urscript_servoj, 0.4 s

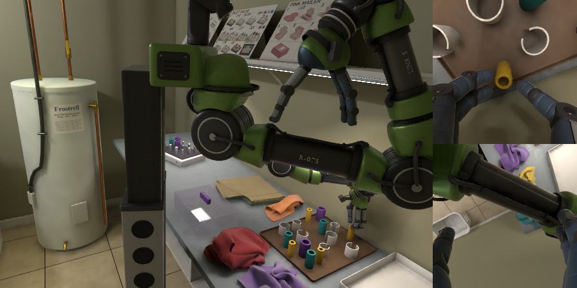R joints 29 79 128 20 115 -14, 233 -344 1479, 0 0 -100, 100 0 0, 126, tips 0 -75 146, 12 74 147, -12 74 147. L joints -18 49 41 -39 -96 -82, 710 87 933, 0 0 -100, 15 99 0, 30, tips 0 24 146, 12 -23 146, -12 -23 147. Torso joints 674. Base. Camera -27 -843 1590, 14 94 -32, 99 -14 5
servoj([0.5072, 1.3824, 2.2418, 0.3512, 2.0014, -0.2501]) # right
rq_move(0) # right
set_thumb([0.000, -0.075, 0.146]) # right
set_index([0.012, 0.074, 0.147]) # right
set_middle([-0.012, 0.074, 0.147]) # right
servoj([-0.3170, 0.8503, 0.7182, -0.6879, -1.6764, -1.4389]) # left
rq_move(195) # left
set_thumb([0.000, 0.024, 0.146]) # left
set_index([0.012, -0.023, 0.146]) # left
set_middle([-0.012, -0.023, 0.147]) # left
set_torso([0.674])
set_base([0.000, 0.000, 0.0000])

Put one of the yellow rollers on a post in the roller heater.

servoj([-0.3177, 0.8624, 0.6425, -0.6862, -1.6230, -1.3940]) # left
rq_move(213) # left
set_thumb([0.000, 0.019, 0.146]) # left
set_index([0.012, -0.019, 0.147]) # left
set_middle([-0.012, -0.018, 0.147]) # left
